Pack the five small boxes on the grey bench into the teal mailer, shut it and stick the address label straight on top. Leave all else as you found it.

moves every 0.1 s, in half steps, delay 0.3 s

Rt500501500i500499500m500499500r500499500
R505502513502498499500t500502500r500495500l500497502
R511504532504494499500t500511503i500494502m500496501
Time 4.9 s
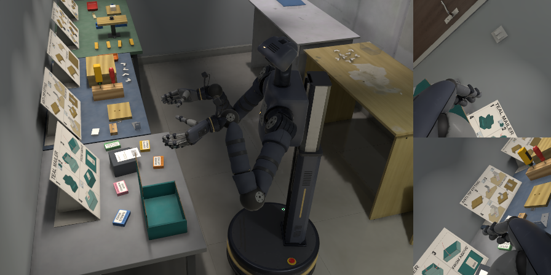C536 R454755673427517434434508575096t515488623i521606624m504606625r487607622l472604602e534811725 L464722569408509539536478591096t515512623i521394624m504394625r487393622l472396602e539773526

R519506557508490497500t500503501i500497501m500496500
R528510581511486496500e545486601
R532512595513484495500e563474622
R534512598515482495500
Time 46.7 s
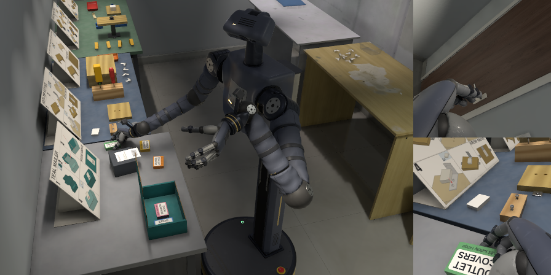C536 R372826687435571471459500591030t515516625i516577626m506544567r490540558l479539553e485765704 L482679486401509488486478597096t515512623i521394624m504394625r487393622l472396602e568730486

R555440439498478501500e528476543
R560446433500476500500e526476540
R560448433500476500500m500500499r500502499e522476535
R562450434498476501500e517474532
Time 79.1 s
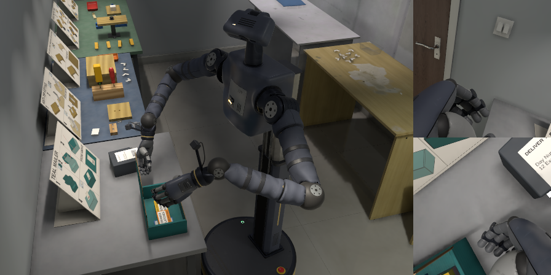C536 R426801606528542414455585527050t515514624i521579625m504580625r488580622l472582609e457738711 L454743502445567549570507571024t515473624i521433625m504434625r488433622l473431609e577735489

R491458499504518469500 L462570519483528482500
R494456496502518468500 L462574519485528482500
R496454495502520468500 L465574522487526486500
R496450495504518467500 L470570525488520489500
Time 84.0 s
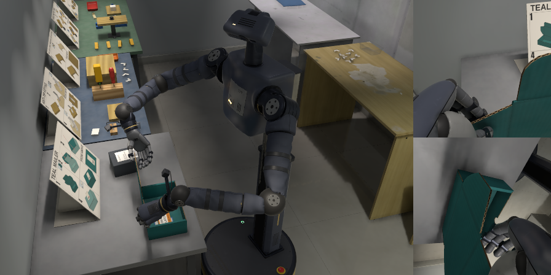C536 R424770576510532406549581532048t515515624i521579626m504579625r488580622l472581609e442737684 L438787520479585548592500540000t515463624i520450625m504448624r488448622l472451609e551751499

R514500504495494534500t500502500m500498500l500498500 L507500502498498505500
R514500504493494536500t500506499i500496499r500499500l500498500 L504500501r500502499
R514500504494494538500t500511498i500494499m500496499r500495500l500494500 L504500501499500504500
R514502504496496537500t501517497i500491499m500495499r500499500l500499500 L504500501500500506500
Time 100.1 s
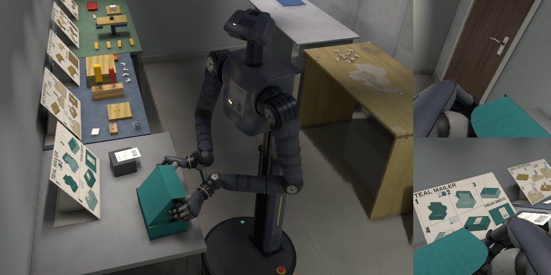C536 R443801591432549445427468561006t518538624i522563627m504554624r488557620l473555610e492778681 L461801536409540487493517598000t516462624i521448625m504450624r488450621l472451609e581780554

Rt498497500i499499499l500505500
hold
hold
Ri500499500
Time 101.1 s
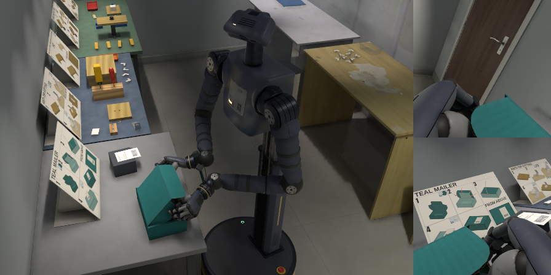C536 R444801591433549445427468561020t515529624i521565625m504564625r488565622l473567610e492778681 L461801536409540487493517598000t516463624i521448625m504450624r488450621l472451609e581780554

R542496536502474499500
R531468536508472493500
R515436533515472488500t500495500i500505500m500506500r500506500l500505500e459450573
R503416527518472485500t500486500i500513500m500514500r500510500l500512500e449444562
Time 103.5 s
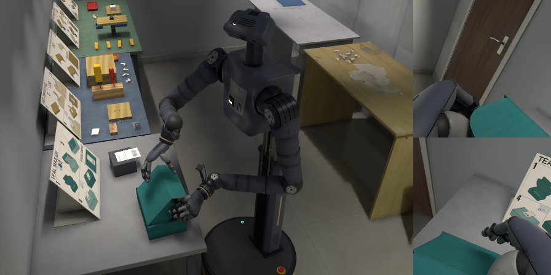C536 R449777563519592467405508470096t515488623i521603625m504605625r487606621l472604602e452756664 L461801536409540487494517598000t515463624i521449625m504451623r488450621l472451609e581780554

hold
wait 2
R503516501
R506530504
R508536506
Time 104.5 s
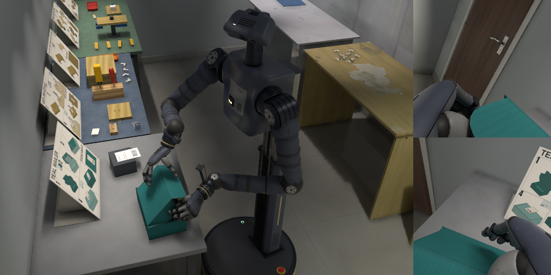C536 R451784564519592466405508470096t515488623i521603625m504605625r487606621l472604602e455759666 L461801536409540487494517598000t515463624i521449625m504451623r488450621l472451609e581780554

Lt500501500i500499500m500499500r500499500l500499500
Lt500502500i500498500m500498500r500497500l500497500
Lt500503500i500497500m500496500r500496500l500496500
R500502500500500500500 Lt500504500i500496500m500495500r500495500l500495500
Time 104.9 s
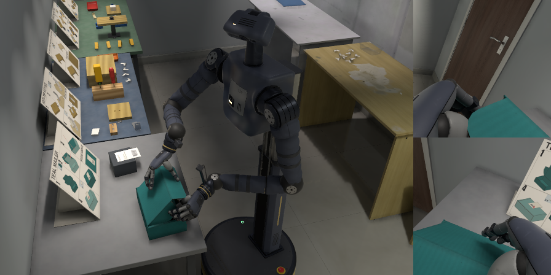C536 R452788565519592467405509469096t516488623i521603625m504605625r487606621l472604602e456760668 L461801536409540487494517598000t515464624i521448625m504451623r488450621l472451609e581780554

Lt500506500i500491500m500491501r500491501l500487500
Rt499501500 Lt500506500i500493500m500492502r500491501
Lt500505500m500494502
Rt499501500 Lm500497501
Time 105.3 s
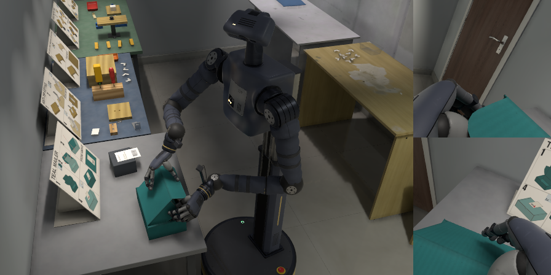C536 R452788565520592467405509469096t515488623i521603625m504605625r487606621l472604602e456760667 L461801536409540488494517598013t515470624i521441625m504443624r488442621l472440609e581780554

L503500501m500498500
Rt499502501 L515502501500506500500
L532504500500514500500t501500500
L547508496499520498500t501498500
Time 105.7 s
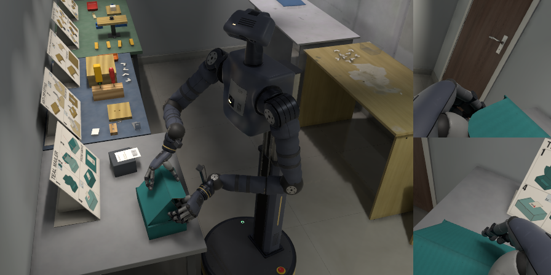C536 R452788565520592467405509469096t515488623i521603625m504605625r487606621l472604602e456760668 L461801537409540489495517598020t515473624i521438625m504438625r488437622l472435609e581780554

L550508491498526494500t500496500
L532504487495526487500
L507502483492524477500t500503500i500494500m500494500r500494500l500494500
R498502501 L492500482490520472500t500506500i500492500m500492500r500492500l500492500
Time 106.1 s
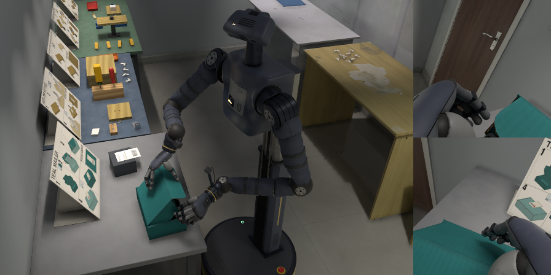C536 R452788565520592467405509469096t515489623i521603625m504605625r487606621l472604602e456760668 L471803536410543503512518598018t515471624i521438625m504438625r488437622l472435609e592775545

L485500480488518472500t500506500i500493500e481482432
L483500481488518472500
L483500481488518470500
L486500484489516474500
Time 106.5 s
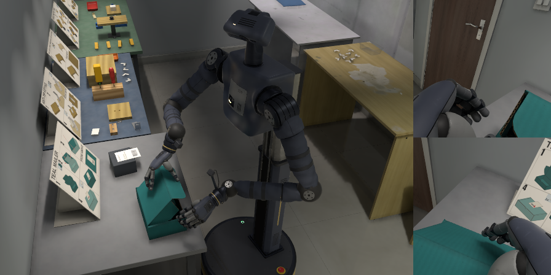C536 R452789565520592467405509469096t515489623i521603625m504605625r487606621l472604602e456760668 L469804532421560512530521593030t515476624i521431625m504430625r488430622l472428609e592771531

L489500487492514477500
Rt501500500 L494500494495508487500
hold
hold
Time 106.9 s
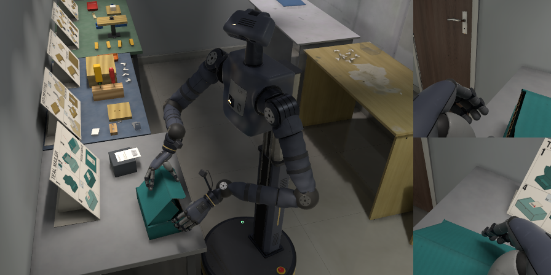C536 R452789565520592467405509469096t515489623i521603625m504605625r487606621l472604602e456760668 L467804529434574515543521588031t515476624i521430625m504430625r488429622l472427609e586767519

hold
Rt500500499
hold
L498500501
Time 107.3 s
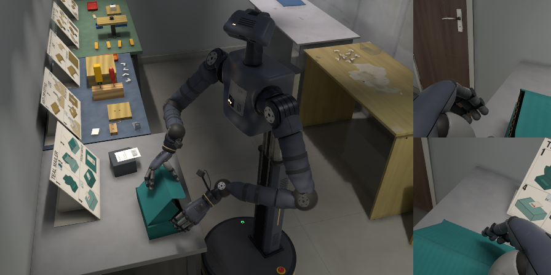C536 R452789565520592467405509469096t515489623i521603625m504605625r487606621l472604602e456760668 L467804529435575515545521587031t515476624i521430625m504430625r488429622l472427609e585766518

Rt500502500
Rt500503501
Rt500504501
Rt500504501
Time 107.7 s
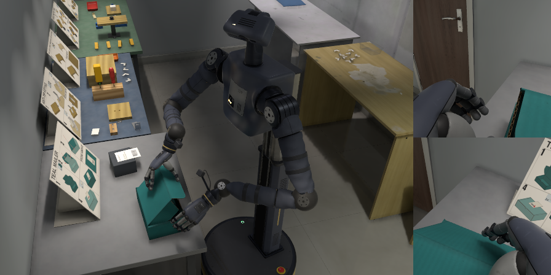C536 R452789565520592467405509469096t515489622i521603625m504605625r487606621l472604602e456760668 L467804529435575515545521587031t515476624i521430625m504430625r488429622l472427609e585766518

hold
hold
hold
hold
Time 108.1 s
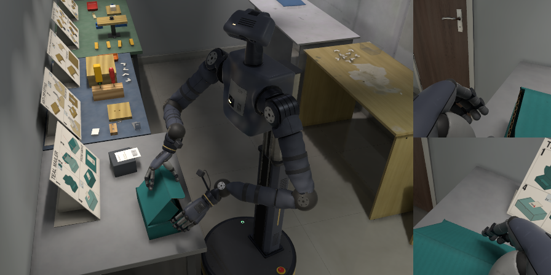C536 R452789565520592467405509469096t515491623i521603625m504605625r487606621l472604602e456760668 L467804529435575515545521587031t515476624i521430625m504430625r488429622l472427609e585766518

L498502501
L489508504
L479516507499500498500
L479522507
L485522505
L493520504
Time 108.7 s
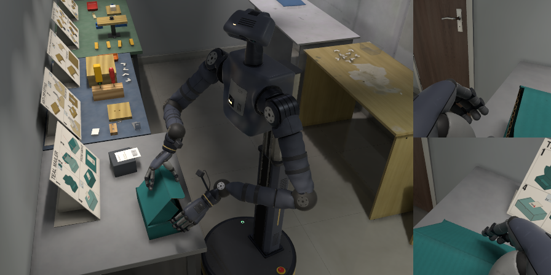C536 R452789565520592467405509469096t515491623i521603625m504605625r487606621l472604602e456760668 L465805530435575515545521587031t515476624i521430625m504430625r488429622l472427609e583768520

Rt500503501i500501500m500499500r500498500l500499501 L499518503
R500508500 L501514502
R500516500t500505502i500498501m500497500r500496500l500498501 Lt498504501
R499522503 Lt497506501
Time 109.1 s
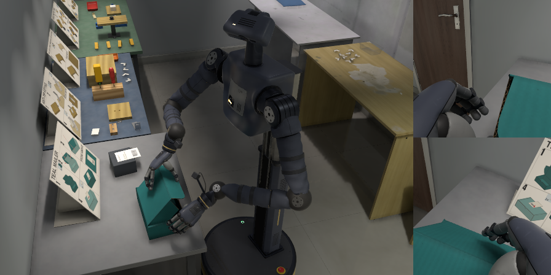C536 R452789565520592467405509469096t515491623i521603625m504605625r487606621l472604602e456760668 L462809531436575515545521587029t516474624i521430625m504430625r488429622l472427609e581770522

R499526503t499504502i500495501m500496500r500496500e502502506 Lt497507502
R498528501t499504501i500501500m501500500r500496500l500497502e502502506 L498510501t496508502
R496526499t499508501i500501500m500499500r500498500
R496526499r500498501 Lt495509501
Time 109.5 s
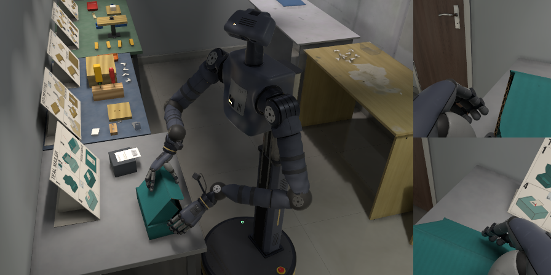C536 R452793565520592467405509469090t516495625i521599626m504602625r488602621l472602604e457761669 L463810531436575515545521587028t517473623i521430625m504430625r488429622l472427609e581770522

R494528500r499497501 Lt495510501
R496528499499502504500r499496501 Lt494511501
R496524499497502510500 Lt494511501
R497522499497500510500i500499500 Lt494512501
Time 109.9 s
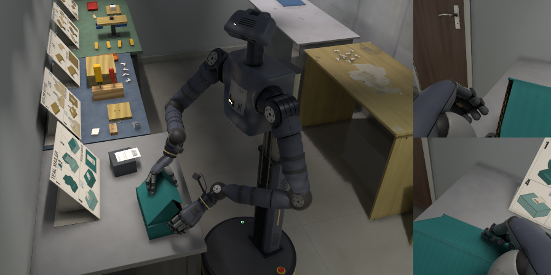C536 R451797565518592466405507468088t516498625i521600626m504602625r489602621l472599605e458762669 L463810531435575515545521587028t517473624i521430625m504430625r488429622l472427609e581770522

R496520499496500508500r498496501 Lt493512501
R496516499498500505500m500499500l500499500 Lt493513501
R497514499499500504500t500506500 Lt492513501
R497512499499500503500
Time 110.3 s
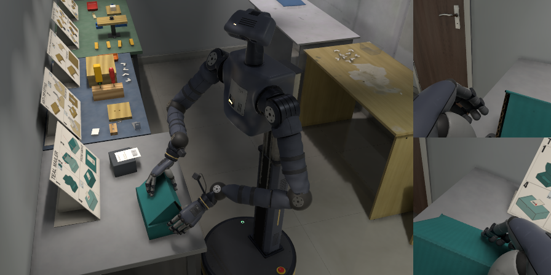C536 R451799565511593464405499469087t515498625i521599626m504601625r489600621l472599605e461764671 L462810531435575515545521587029t517474624i521430625m504430625r488429622l472427609e581770522

Rt500506500 Lt492514501
Rt500507500i500499500m500499500l500499501 Lt492514501
Ri500498500m500498500 Lt492515501
Rl500498501 Lt491515501
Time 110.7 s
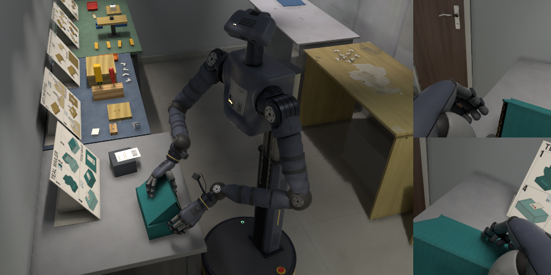C536 R451801565507593463405495468086t516499625i521599626m504601625r488599621l472598605e462764671 L462810531435575515545521587029t516474624i521430625m504430625r488429622l472427609e581770522

Rt500508500i500498500m500497500r499497501l500498501
R494508500
R489512498i500498500l500499501 Lt491515500
R486514496t500508500i500498500m500497500l500498501 Lt491516500
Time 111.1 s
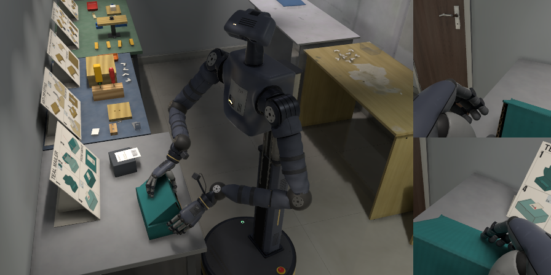C536 R451801565507593463405494468083t516500624i521597626m504600625r488599621l472596607e462764671 L462809530435575515544521587030t516475624i521430625m504430625r488429622l472427609e581770522

Rt499508501
hold
Lt490516500
Rm500498501
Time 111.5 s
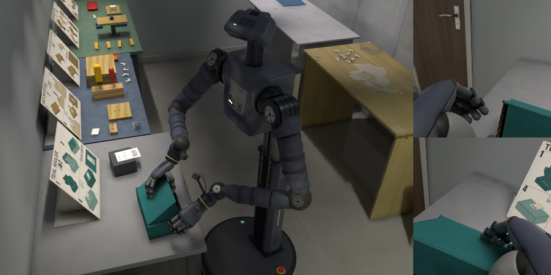C536 R449802564507593463405494468078t516503624i521594626m504598625r488599621l472594607e461764671 L462809530435575515544521587031t516475624i521430625m504430625r488429622l472427609e581770522

Ri500499500m500497501r499497501l500499500 Lt490517500
R498510501
R501516502498502505500
R505524502496502514500
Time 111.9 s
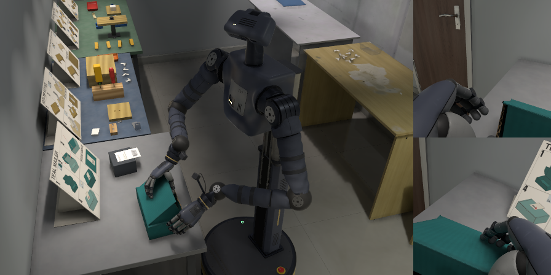C536 R449802564507592463405495468077t516504625i521594626m504597625r488598621l472594608e461764671 L462809530435574515544521587031t516476624i521430625m504430625r488429622l472427609e581770522

R508530504494500521500
R508534504491500524500e525514512 Lt490517500
R508532504493500522500
R505528502493500517500t500505500m500499500r500499500
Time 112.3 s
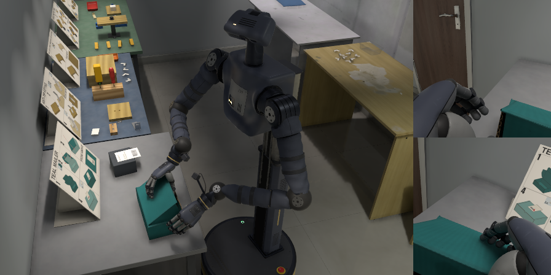C536 R450804564499592460406486469076t516504625i521593626m504596625r488597622l472593608e465767672 L462809530435574515544521587031t515476624i521430625m504430625r488429622l472427609e581770522

R508518504t500501500m500499500r500499500
R510508505501500497500t500499500i500501500m500501500r500501500l500501500
R513502506502500493500t500497500i500502500m500501500r500501501
R517500507503502490500t500498500i500503500m500501500r500501501l500502499 Lt490517500
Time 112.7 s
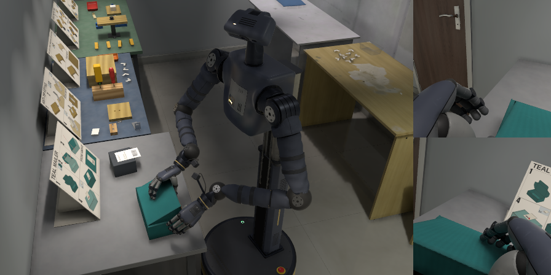C536 R451808565484588455410469470076t516504625i521593626m504598625r489598621l472593608e469769674 L462809530435574515544521587031t515476624i521430625m504430625r488429622l472427609e581770522

R520502508503502490500t499498500m500501500r500501501l500503499
R519504506502500489500t499496501i500504500m500501501r499500501l500506497
R516514503502500489500t500492499i500506499m500504501r499501501l500509495 Lt493513500
R515524501504500486500t500494499i500507498m499501501r499499501l500506497
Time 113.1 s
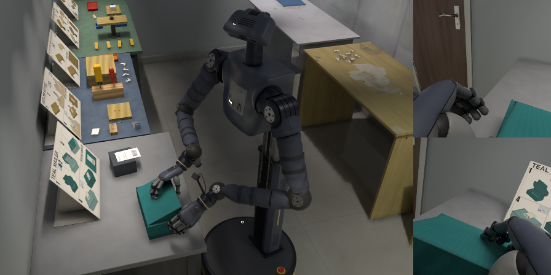C536 R455808567487589457408473470088t515497624i521598626m504603625r488605621l472596606e470769675 L462809530435575515544521587034t512479624i521430625m504430625r488429622l472427609e581770522

R513530500t500495498i500506498m499500500l500504498 Lt494512500
R506528500502498493500t500497499i500502499m499498500e499500498 Lt495511501
R503518501r500495502
R500514500m500496501l500499500 Lt495510501
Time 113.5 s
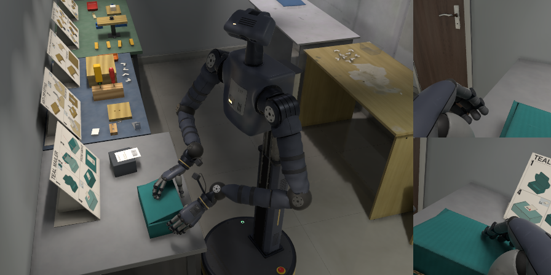C536 R458810567493591458407479470096t515491624i521604624m504609625r487610621l472604602e471770675 L462809530435575515545521587035t513479624i521430625m504430625r488429622l472427609e581770522

Rr500493503 Lt496510500
Rm500495501r500492502 Lt496510500
R502510499r499491502l500498501
Rm499494501 Lt496510500
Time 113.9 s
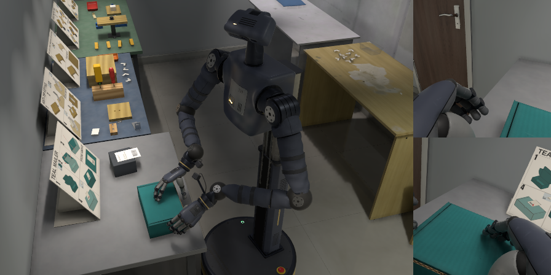C536 R458812568493591458407479469096t515488623i521605624m504610625r488611621l472604602e471770675 L462809531435575515545521587034t513479625i521430625m504430625r488429622l472427609e581770522

R502510499r499490503 Lt497509500
Rm499494502r499490503
R502510499502500493500m499493502r499489503 Lt497508501
hold
Rr499490503 Lt497507501
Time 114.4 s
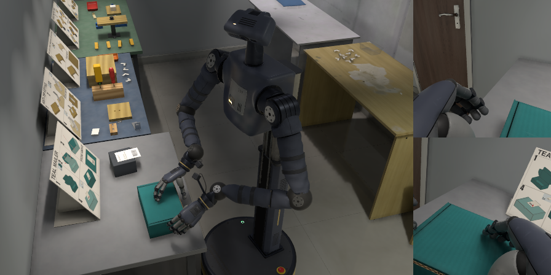C536 R458812567493591458407479469096t515488623i521605624m504608625r488609621l472602603e471770675 L463810531435575515545521587034t514479624i521430625m504430625r488429622l472427609e581770522

Rm500495501r499491503
hold
Rr499491502 Lt498507500
Rm500496500
Rm500497500 Lt498506500
Lt498506501
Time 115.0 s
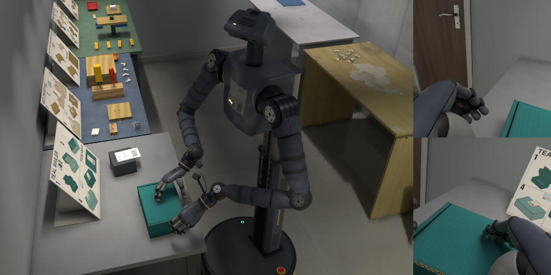C536 R458812567493591459407479469096t515488623i521605624m504604626r488607622l472602603e471770675 L463810531436575515545521587033t515478624i521430625m504430625r488429622l472427609e581770522

hold
Rm500498500r499491502 Lt498505501
Rm500499500
hold
Lt498505501
Rm499500500r499490502
hold
L496510501t498505501
Rm500501500
hold
hold
Rr499490503
hold
Rm500501500 Lt499505500
Rr499489503
Rm500500499
Rm500499500
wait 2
Lt498504501
hold
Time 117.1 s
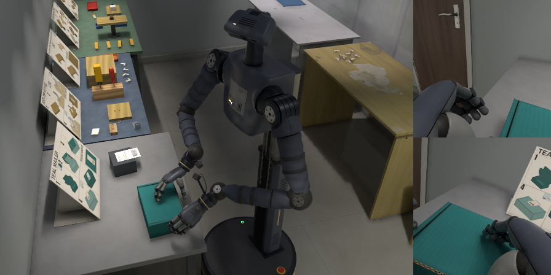C536 R458812567493591459407479469096t515488623i521605624m504605625r488607621l472602603e471770675 L463810531436575515545521587031t515476624i521430625m504430625r488429622l472427609e581770522

hold
hold
Rr499489502
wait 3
R503506501 L498504501
R505488502 L501490497e501494489
R504468507498500494500 L505468490e505486477
R495460534486500496500r499496501 L510438480499504503500t500501500e512470460
R486464564474500498500t500509502i500493502m500496500r500499499l500486505 L512418473499510503500t501501499i500496500m500496500r500496500l500496500e517454444
R477482586468500500500t500517501i500483501m500488500r501494498l500473506 L509406470498516505500e515440432
